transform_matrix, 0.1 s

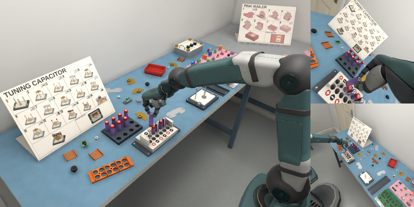R 586 -83 159, -1 -4 -100, 99 -12 0, 7, tips 15 29 125, 16 60 126, 7 43 72. Base. Camera 183 582 797, 40 -69 -60, -85 -52 3
matrix: 0.123 0.992 -0.009 0.586 0.992 -0.123 -0.042 -0.083 -0.043 -0.003 -0.999 0.159; gripper: 0.007; thumb: 0.015 0.029 0.125; index: 0.016 0.060 0.126; middle: 0.007 0.043 0.072
base: 0.000 0.000 0.000

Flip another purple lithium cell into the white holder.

matrix: 0.129 0.992 -0.003 0.593 0.992 -0.129 -0.001 -0.056 -0.001 -0.002 -1.000 0.159; gripper: 0.004; thumb: 0.015 0.031 0.124; index: 0.015 0.058 0.125; middle: 0.007 0.043 0.071
